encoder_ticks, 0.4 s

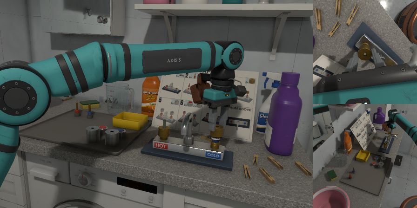R joints 40 21 65 0 93 -99, 679 -518 121, 0 0 -100, -86 51 0, 39. Camera -70 -622 381, 89 38 -26, 40 -91 4
2503,2290,2787,2048,3110,922,39

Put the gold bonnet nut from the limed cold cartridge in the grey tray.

2485,2291,2663,2048,3234,1028,29
